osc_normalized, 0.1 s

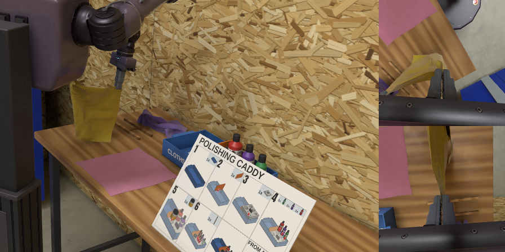R 464 -54 215, -17 10 -98, 52 85 0, 2. L 308 43 275, 1 0 -100, -36 93 -1, 2. Base. Camera -1156 -914 846, 87 30 -39, 36 -93 8

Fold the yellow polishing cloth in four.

[-0.007, -0.055, 0.063, -0.016, -0.031, -0.001, 0.98, -0.044, -0.033, -0.013, -0.006, -0.022, -0.018, 0.99, 0.000, 0.000, 0.000]
